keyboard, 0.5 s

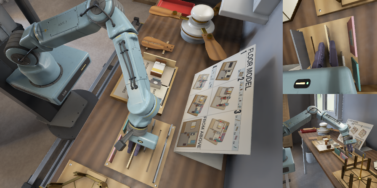R -35 600 113, -22 79 -57, -93 0 37, 14. Base. Camera 688, 0 87 50, 100 0 0

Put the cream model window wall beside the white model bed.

> d2 f15
